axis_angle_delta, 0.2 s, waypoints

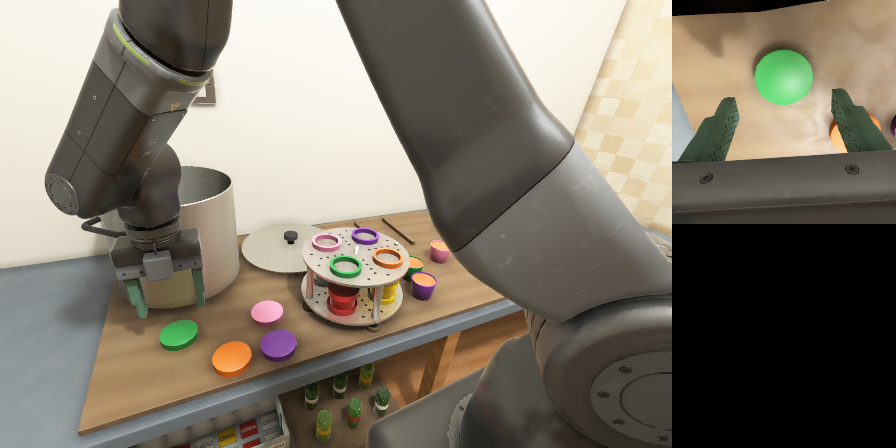R 478 304 88, 0 -1 -100, -9 -100 1, 74. Base. Camera 9 272 451, 78 -43 -45, -46 -89 7

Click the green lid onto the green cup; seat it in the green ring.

position: 0.0 0.1 -1.2; rotation: 0.77 -0.36 0.53 0.7
base: 0.0 -0.1 0.0
